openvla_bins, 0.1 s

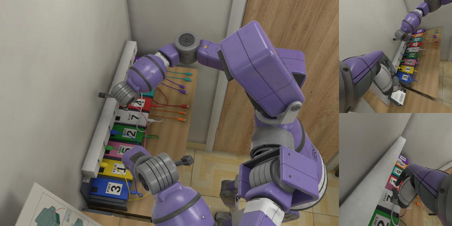R -169 -34 1334, -9 59 80, 20 -78 60, 4, tips 17 33 106, 18 61 108, 6 43 74, -10 41 66. L -72 161 884, 0 58 82, 58 67 -47, 5, tips 17 -32 106, 18 -62 108, 6 -43 74, -10 -41 66. Base. Camera 2078, 0 -58 -82

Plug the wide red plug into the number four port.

130 125 126 128 126 125 12 128 128 128 128 128 128 128 128 128 128 128 128 128 128 128 128 128 128 13 128 128 128 128 128 128 128 128 128 128 128 128 128 128 128
